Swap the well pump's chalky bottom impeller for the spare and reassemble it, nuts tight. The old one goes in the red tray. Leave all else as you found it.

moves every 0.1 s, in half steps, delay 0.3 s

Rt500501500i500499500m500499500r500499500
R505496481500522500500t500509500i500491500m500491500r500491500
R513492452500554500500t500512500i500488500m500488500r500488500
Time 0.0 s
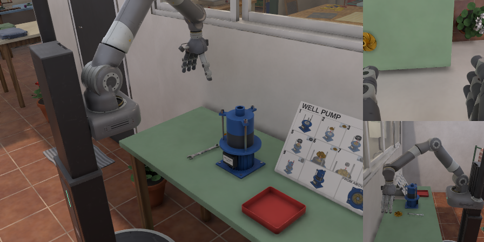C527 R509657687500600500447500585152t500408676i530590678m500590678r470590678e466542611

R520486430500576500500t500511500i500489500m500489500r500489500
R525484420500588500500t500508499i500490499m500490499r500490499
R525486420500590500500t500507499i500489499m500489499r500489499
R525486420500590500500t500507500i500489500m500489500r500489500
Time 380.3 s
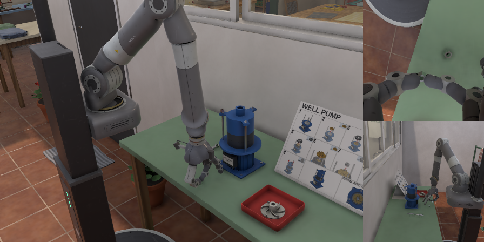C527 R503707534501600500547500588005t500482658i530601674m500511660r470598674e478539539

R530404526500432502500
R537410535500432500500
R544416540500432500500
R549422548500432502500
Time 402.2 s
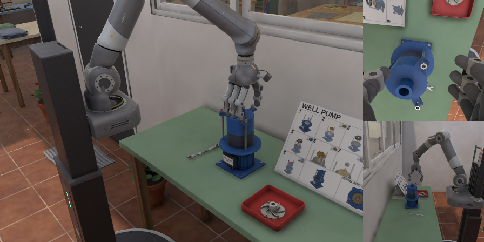C527 R549650558500600500430500429100t500432676i530558678m500555678r470556678e467529576

Rt500511500i500488500m500488500r500488500
Rt500511500i500488500m500488500r500488500
Rt500510500i500488500m500488500r500488500
Rt500512500i500488500m500488500r500488500
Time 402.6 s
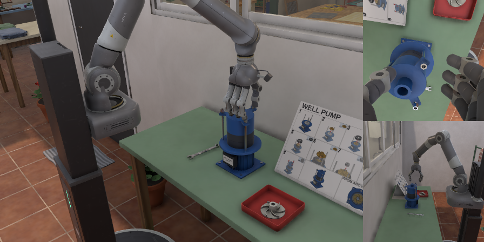C527 R549650558500600500430500428075t500442676i530544678m500541678r470542678e467529576

Rt500512500i500488500m500488500r500488500
Rt500512500i500488500m500495500r500490500
Rt500512500i500495500m500495500r500495500
Rt500512500i500495500r500496500
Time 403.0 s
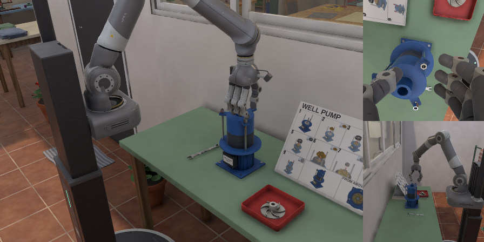C527 R549650558500600500430500429049t500454676i530530678m500527678r470529678e467529576

Rt500512500i500497500
Rt500512500
Rt500502499i500497499m500498499r500498499
Rt500501500i500499500m500499500r500499500
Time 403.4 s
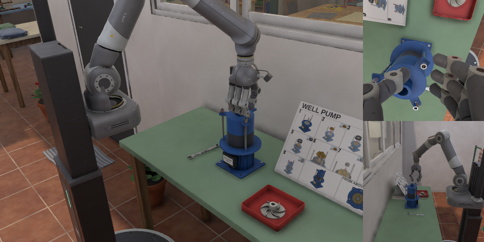C527 R549650558500600500430500429031t500468676i530523678m500522678r470522678e467529576

Rt500501500
Rt500505499i500498500m500498500r500498500
Rt500507498i500497499m500497499r500497499
Rt500503500i500501500m500501500r500501500
hold
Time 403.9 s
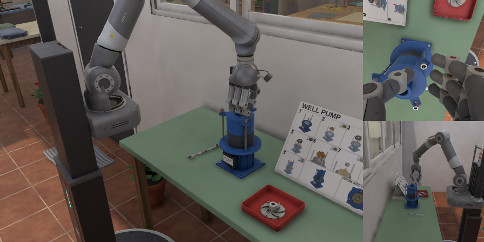C527 R549650558500600500430500429026t500472676i530521678m500521678r470521678e467529576

hold
R500520500
R500540500500502500500
R500542500
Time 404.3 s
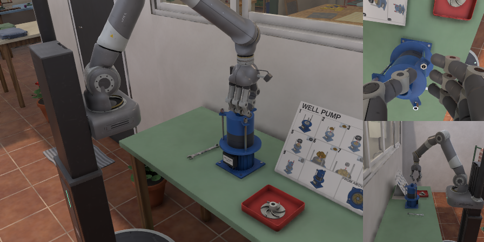C527 R549651558500600500430500429022t500476676i530521678m500521678r470521678e467529576

R500534500
R498518500
hold
hold
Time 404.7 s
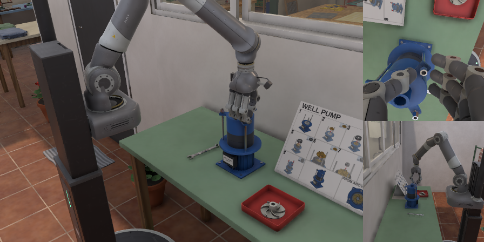C527 R549659558500600500429500429022t500476676i530522678m500522678r470521678e471532577

Rt500504500i500496500m500496500r500496500
R500500500500502500500i500495500m500495500r500495500
R500500500500504500500t500505500
R500500500500506500500t500505500i500495500m500495500r500495500
R500500500500510500500t500504500i500495500m500495500r500495500
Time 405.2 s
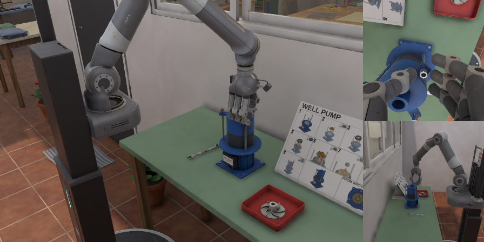C527 R549659558500600500429500429020t500477676i530520678m500520678r470520678e471532577

R500500500500522500500t500504500
R500500500500554500500t500501499i500500499m500499499r500500499
R500500500500586500500t500504498i500500499m500498499r500500499
R500500500500598500500t500507497i500499499m500497498r500499499
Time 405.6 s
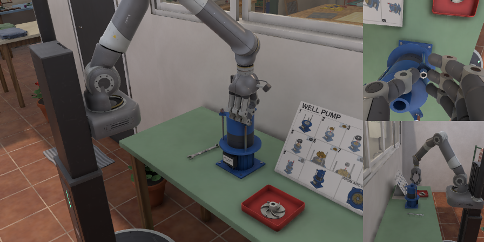C527 R549659558500600500422500437010t500482676i530514678m500516679r470514678e471532578

R500500500500592500500
R500500500500558500500i500498500m500496499r500498500
Rm500495499e500500502
R498498500500502500500
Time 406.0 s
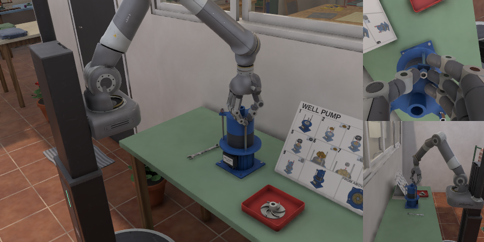C527 R549659558500600500400500492010t500483675i530513677m500516678r470513677e472534585

Ri500499499m500494498r500499499
Rt500505499i500499500m500496499r500499500
R500500500500498500500t500502500m500499500
R500500500500494500500t500499500i500502501m500501500r500502501
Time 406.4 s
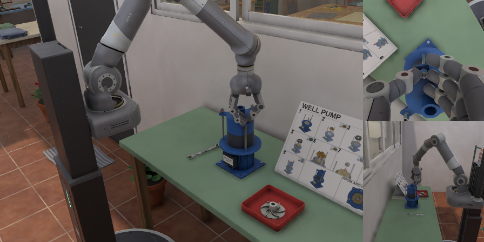C527 R549659558500600500400500509009t500483675i530512677m500516678r470512677e472534585

R498496500500484500500t500498499i500503500m500502499r500503500
R498494500500468500500t500496499i500505500m500504499r500505500
R500492500500438500500m500503500
R500492500500410500500t500498500
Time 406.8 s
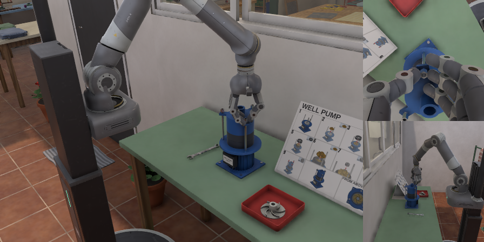C527 R549659558500600500400500503012t500482676i530513677m500517678r470512677e472534584

R500494498500398500500i500503500r500503500
R500498500500396500500i500503501r500503501
R500500500500396500500t500499501r500503501
R500500500500396500500
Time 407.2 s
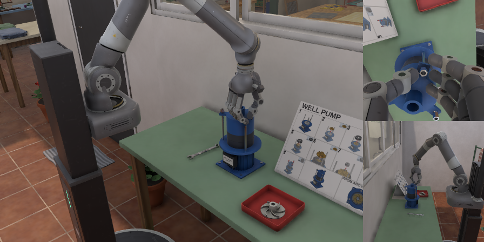C527 R549657558500600500423500437017t500479675i530517677m500520678r470517677e470532579

R500498500500396500500i500501500
R500498500500396500500
R500500500500396500500
R500500500500396500500e497498468
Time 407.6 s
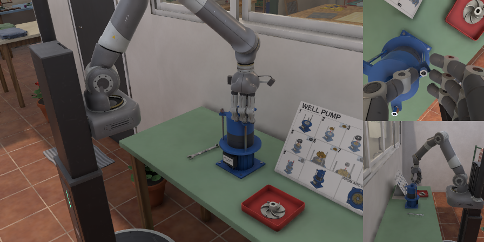C527 R549657558500600500492500400018t500478676i530519678m500520678r470519678e470530573

R500500500500396500500
R500500498500396500500
R500500500500396500500
R500500500500398500500
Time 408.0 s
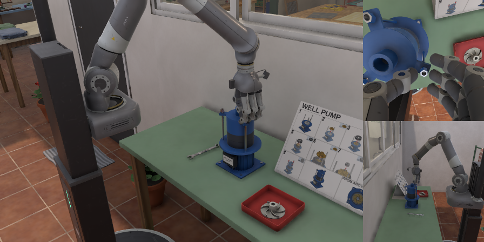C527 R549657558500600500558500419018t500478676i530519678m500520678r470519678e469530566

R500500500500398500500
R500500500500396502500
R500500500500396502500
R500500500500396500500
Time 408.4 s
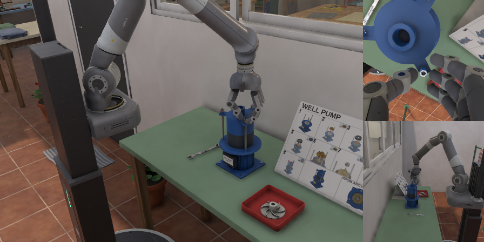C527 R549657558501600500599499484018t500478676i530519678m500520678r470519678e469530561

R498500500500396500500
R500498500500396500500
R500500500500396500500
R500500500500396500500
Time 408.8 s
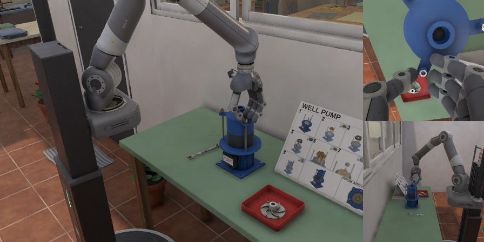C527 R549657558500600500573500568018t500478676i530519678m500520678r470519678e469530557

R498504502500396500500e504506469
R500508502500396500500
R500508498498396500500
R500508498498404500500
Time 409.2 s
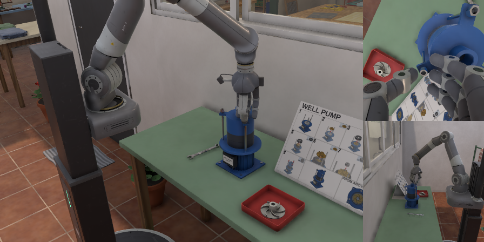C527 R549657558500600500513500599018t500478676i530519678m500520678r470519678e469530551

R500504502500440500500
hold
hold
R498500500500500500500r500503501
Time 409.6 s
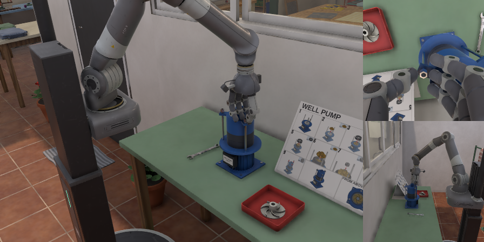C527 R549659558500600500449500586018t500478676i530519678m500520678r470518678e470532546

hold
Rr500504501
Rt500504500i500497501m500495500r500497501
R498502502500502500500t500505500i500496500m500494500r500496500
R498502500500506500500t500505500i500495500r500495500
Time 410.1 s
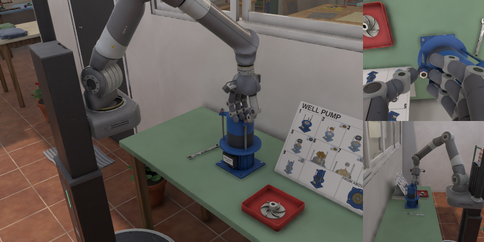C527 R549659558500600500448500586018t500478676i530519678m500520678r470518678e470532546

R500500500500512500500t500501500i500499500m500499500r500499500
R500498500500524500500t500503498i500499499m500499499r500499499
R500500500500558500500t500505497i500499499m500497498r500498499
R500500502500590500500t500507497i500497499m500496498r500497499
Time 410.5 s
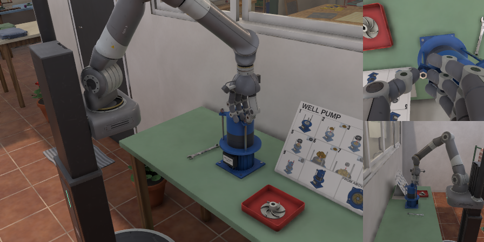C527 R549659558500600500455500589011t500481676i530515678m500516679r470514678e470532546

R500498500500602500500
R500498500500604500500r500498499
R500498502500604500500m500495498
R500498502500604500500
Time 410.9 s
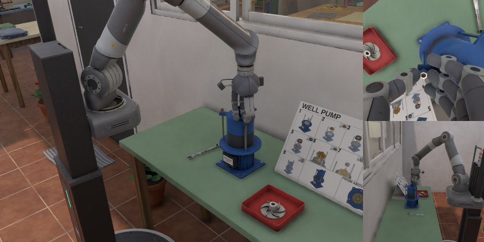C527 R549659557500600500520500598009t500483675i530513677m500516678r470512677e470531551

R500498502500606500500m500494498r500499500
R500500502500606500500
R502500502500604500500
R502498500500604500500
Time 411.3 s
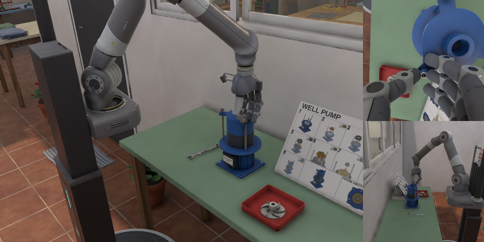C527 R549659558500600500585500553009t500483675i530512677m500516678r470511677e470530556

R500498500500606500500e501500518
R500500500500606500500
R500500500500604500500
R500498500500604500500
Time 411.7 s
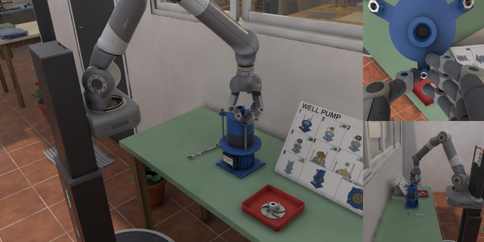C527 R549659558500600500599500486009t500483675i530512677m500516678r470510677e470530561

R500498500500604500500
R500500500500604500500
R500500500498606500500
R500498500498606500500
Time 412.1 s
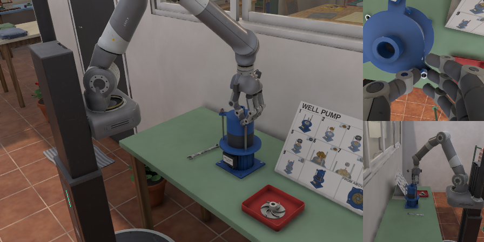C527 R549659558500600500559500419009t500483675i530512677m500516678r470510677e470530567

R500498500500604500500
R500500498500604500500
R500500498500604500500e501504524
R498498500500604500500
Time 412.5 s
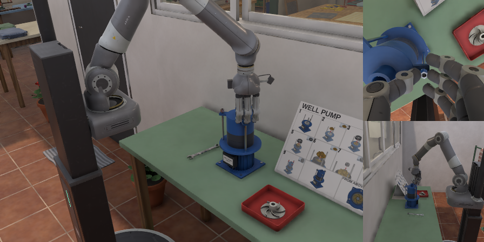C527 R549659558500600500482500402009t500484675i530512677m500516678r470510677e471531573

R498498500500606500500
R498500500500606500500
R498500500500604500500m500494498
R498498500500596500500
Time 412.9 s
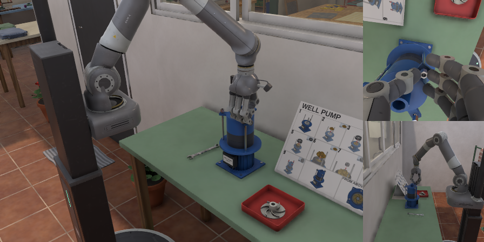C527 R549659558500600500416500445009t500483675i530512677m500516678r470510677e472533580

R500498500498560500500
R498500500498520500500
R498500500500502500500
hold
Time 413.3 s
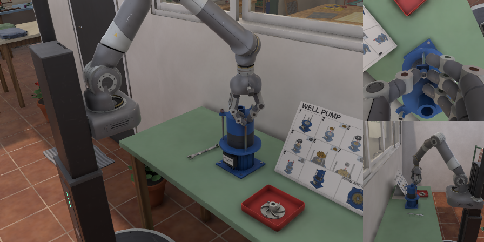C527 R549659558500600500400500509009t500483675i530512677m500516678r470510677e472535587

Rt500504499m500495498
R498498500500498500500t500501500m500498500
R498498500500494500500t500499500i500501500m500501500r500501500
R500496500500484500500t500498500i500503500m500502500r500503500
